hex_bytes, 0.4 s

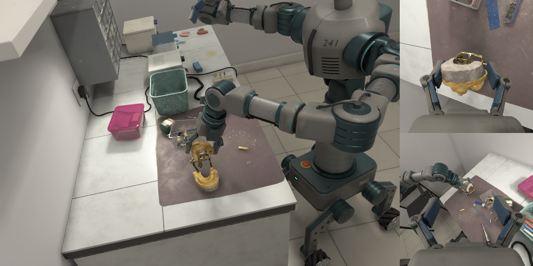R -35 361 1001, -34 45 -83, -83 28 49, 96. L -95 666 745, -38 92 11, 92 35 19, 75. Base. Camera 748, -9 63 77, 99 15 0

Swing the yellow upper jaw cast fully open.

8008008008008008000008377F98177E36338AF5F3800800800
